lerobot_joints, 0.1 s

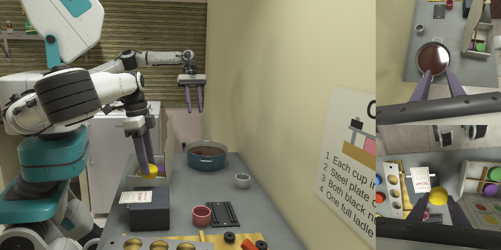R joints 121 58 -106 135 -80 87 -86, 350 -227 965, 16 -6 -99, 35 94 0, 51. L joints 116 28 -116 57 -40 80 -65, 594 147 1050, 3 -45 -89, -100 -5 0, 40. Torso joints 317. Base. Camera 305 -942 1306, 22 93 -28, 97 -22 2
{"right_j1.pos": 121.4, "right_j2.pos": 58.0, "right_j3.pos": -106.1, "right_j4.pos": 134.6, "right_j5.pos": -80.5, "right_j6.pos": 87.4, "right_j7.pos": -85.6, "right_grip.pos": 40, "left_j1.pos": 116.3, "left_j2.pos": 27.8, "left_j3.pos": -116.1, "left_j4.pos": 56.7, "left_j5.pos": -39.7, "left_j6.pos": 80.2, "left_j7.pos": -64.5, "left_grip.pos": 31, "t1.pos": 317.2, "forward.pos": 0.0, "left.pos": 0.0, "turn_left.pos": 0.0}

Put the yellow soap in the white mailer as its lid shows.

{"right_j1.pos": 120.3, "right_j2.pos": 45.6, "right_j3.pos": -105.6, "right_j4.pos": 135.6, "right_j5.pos": -84.8, "right_j6.pos": 83.9, "right_j7.pos": -73.8, "right_grip.pos": 31, "left_j1.pos": 116.3, "left_j2.pos": 27.9, "left_j3.pos": -116.2, "left_j4.pos": 56.8, "left_j5.pos": -39.7, "left_j6.pos": 80.1, "left_j7.pos": -64.5, "left_grip.pos": 31, "t1.pos": 317.4, "forward.pos": -0.1, "left.pos": 0.0, "turn_left.pos": 0.0}
